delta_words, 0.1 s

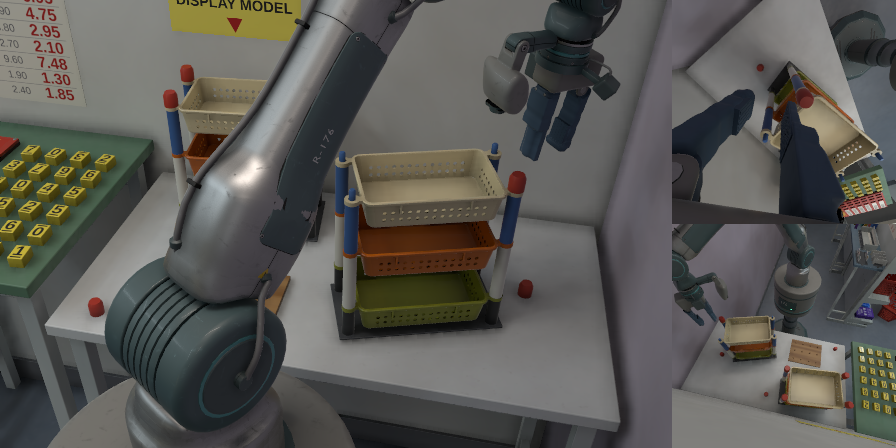R 294 521 909, -9 100 4, -88 -6 -48, 37. Base. Camera 849, 1 59 81, 100 -1 0

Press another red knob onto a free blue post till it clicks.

R right 19 down 13 away 14 tipaway 2 ccw 9 tipleft 3
